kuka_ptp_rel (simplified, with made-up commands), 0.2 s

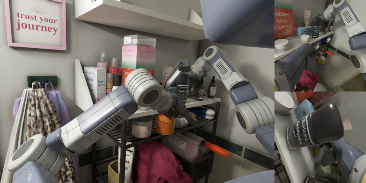R joints 10 112 -27 11 56 -80 -63, 739 -202 1532, 39 -14 -91, 54 84 10, 26, tips 18 18 125, 15 74 126, 6 43 74, -10 40 66, -21 39 59. L joints 18 90 -49 106 65 -76 89, 438 -102 1510, -3 -76 -65, -98 14 -12, 15, tips 15 -27 124, 15 -68 125, 6 -45 62, -10 -43 56, -22 -42 50. Torso joints 830. Camera -29 164 1681, 96 -19 -19, -18 -98 6

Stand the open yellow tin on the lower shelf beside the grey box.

R: PTP_REL {A1 3.13, A2 -1.57, A3 1.94, A4 5.14, A5 1.54, A6 -3.27, A7 1.18}
R: GRIP(23.0)
R: SET_thumb({thumb_x -2.0, thumb_y 1.3, thumb_z 0.0})
R: SET_index({index_x 0.1, index_y -1.8, index_z 0.0})
L: PTP_REL {A1 -0.05, A2 -0.01, A3 -0.05, A4 -0.10, A5 -0.03, A6 0.05, A7 -0.04}
L: GRIP(0.5)
